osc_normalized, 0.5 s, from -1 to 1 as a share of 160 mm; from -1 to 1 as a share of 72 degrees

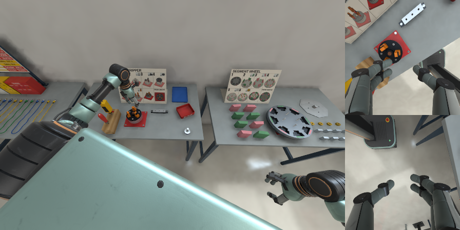R 319 -358 222, 0 0 -100, 100 0 0, 34, tips 0 -26 146, 12 25 147, -12 25 147. L 441 468 246, 0 0 -100, -26 -97 0, 44, tips 0 31 145, 12 -30 147, -12 -30 147. Base. Camera 117 30 830, 50 24 -83, 43 -90 0

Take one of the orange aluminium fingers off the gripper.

[0.000, 0.000, 0.000, 0.000, 0.000, 0.000, 0.47, 0.000, 0.000, 0.000, 0.000, 0.000, 0.000, 0.000, 0.000, 0.000, 0.010, 0.076, -0.319, 0.010, -0.020, -0.631, 0.30, 0.000, 0.000, 0.000, 0.000, 0.000, 0.000, 0.000, 0.000, 0.000, 0.000, 0.000, 0.000]
